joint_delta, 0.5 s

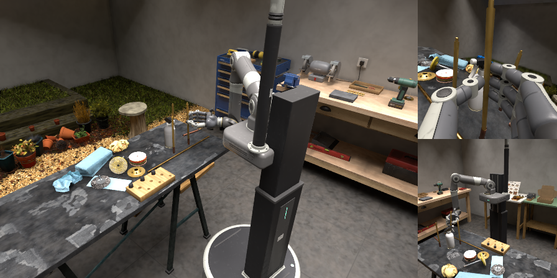R joints 27 69 0 113 -38 -110 116, 611 22 190, 68 73 0, 72 -68 15, 6, tips 0 -17 175, 30 13 177, 0 13 178, -30 13 178. Torso joints 894. Base. Camera -718 991 1024, 66 -56 -51, -64 -77 3

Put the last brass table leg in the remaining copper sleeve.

R511545502433482512593494t500522490i500489496m500488495r500488495 B500500500
